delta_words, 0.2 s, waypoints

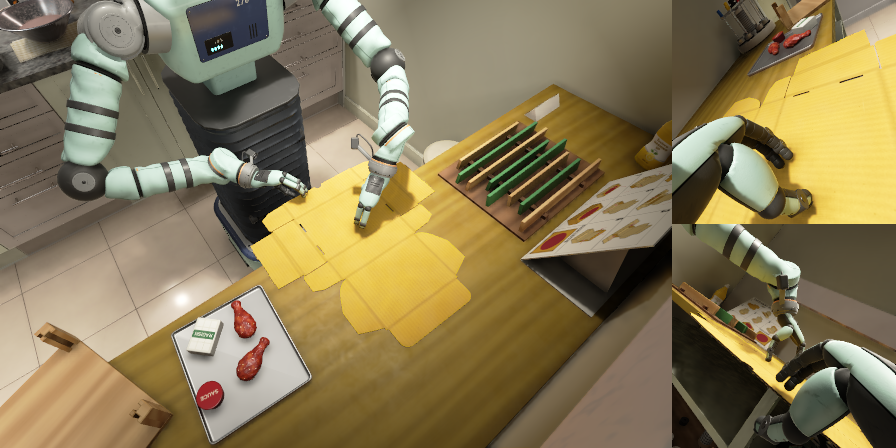R -120 699 589, 68 73 -9, 65 -66 -37, 40, tips 13 13 104, 18 66 105, 3 66 105. L 41 685 507, -17 99 3, 26 1 97, 35, tips 13 -15 104, 18 -63 105, 4 -62 104. Base. Camera 1445, -2 82 57, 100 3 0

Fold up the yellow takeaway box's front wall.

R right 1 near 2 open 1t500500500i500500500m500500500 L right 1 down 6 away 2 tipaway 1 open 1t500499500i500500500m499498502 B500500500
